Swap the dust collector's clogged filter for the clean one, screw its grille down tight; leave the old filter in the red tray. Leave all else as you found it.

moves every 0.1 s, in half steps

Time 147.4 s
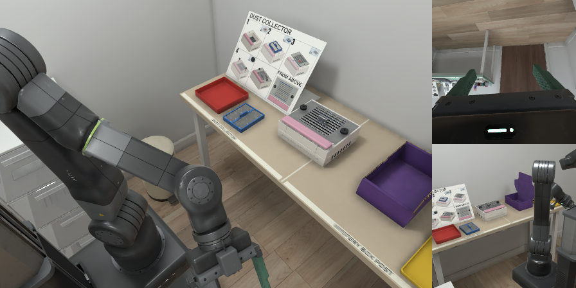C546 R502643283528573438585510551110e412553344

hold
R500496500
R500484500e500484500
R500466503e500466500
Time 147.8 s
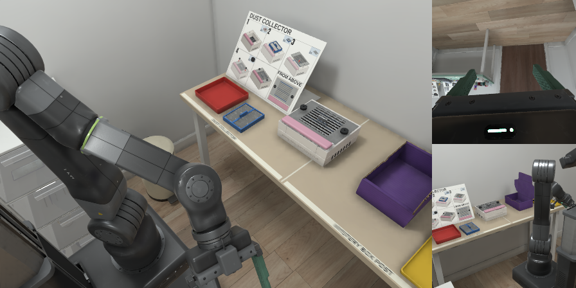C546 R502641283528573438586510551110e412552344

R500454503e497456500
R500446500e493458500
R500452500e494460501
R499460502e500460500
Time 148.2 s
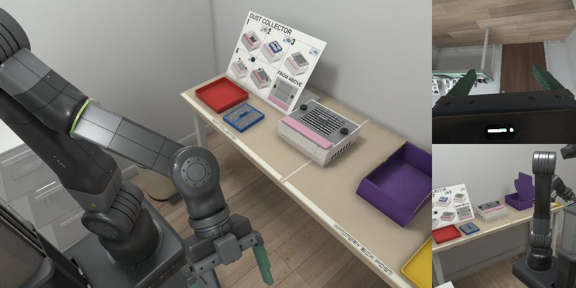C546 R502630283528573438585510551110e411543344

R499460502e500458500
R500456500e500458500
R502458501e500458500
R500462503e503458500
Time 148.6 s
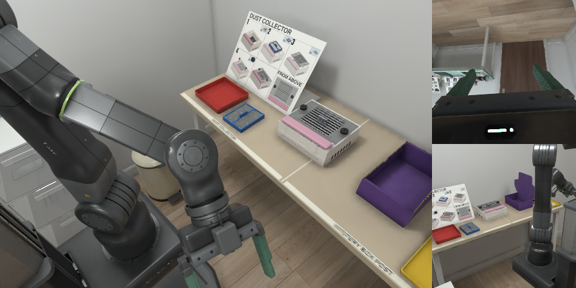C546 R502621283528573438585510551110e411534344

R499472502e508456499
R500486500e508472499
hold
hold
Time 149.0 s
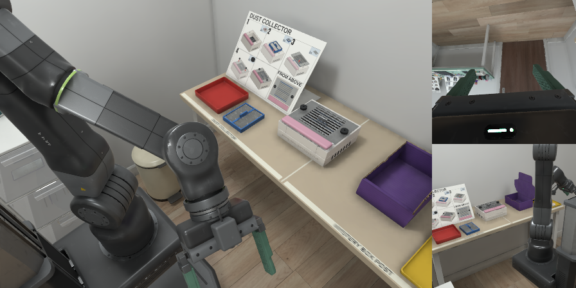C546 R502619283528573438585510551110e412528344

hold
hold
R511502515500500500496
R523508534501502498489
R535514550505508494500
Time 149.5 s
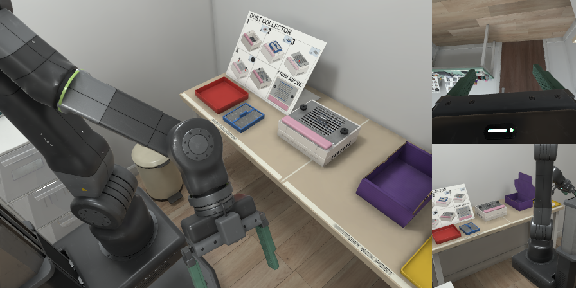C546 R504619286528573438586509550110e414528343

R546516563508516489480
R554520576516526482500
R559524585524538473491
R560524588530554465500
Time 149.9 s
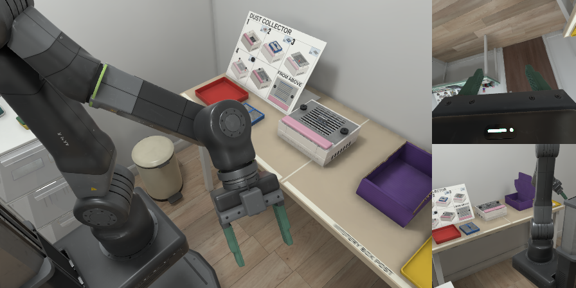C546 R515624302527576441594492533081e425527341

R562524589537566460490
R562526589539572457500
R562526589538576458491
R560524588538580461500
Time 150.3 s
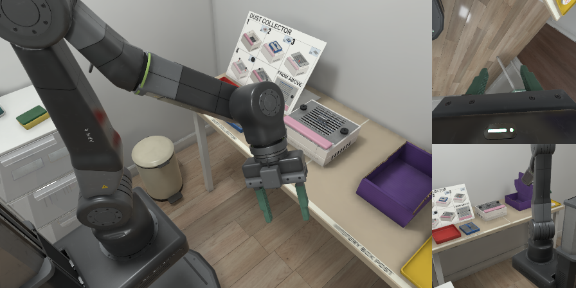C546 R529629321522583449589461476062e441528345

R560524588537582463491
R560524588536582464500
R559524589535584466492
R559524589532586469500
